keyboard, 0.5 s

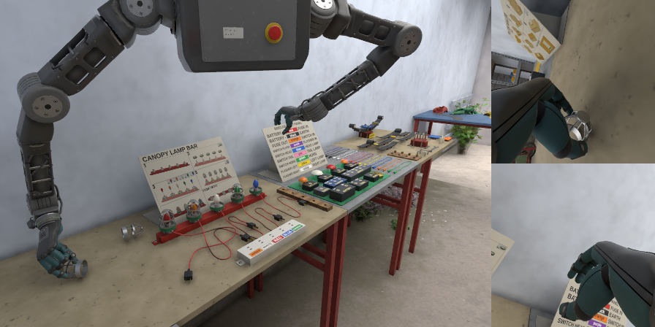R 148 262 1245, -27 82 51, -39 -58 72, 42, tips 15 18 124, 24 75 126, 6 75 125, -10 40 66. L -534 557 711, 54 84 4, -8 1 100, 29, tips 15 -16 124, 15 -76 126, 6 -44 72, -10 -40 64. Base. Camera 588, -1 32 95, 100 2 0

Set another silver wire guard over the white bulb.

R> x1 L> r15 x15 thumb 0 -4 0 index 0 4 -1 middle 0 0 -5 ring 0 0 -5
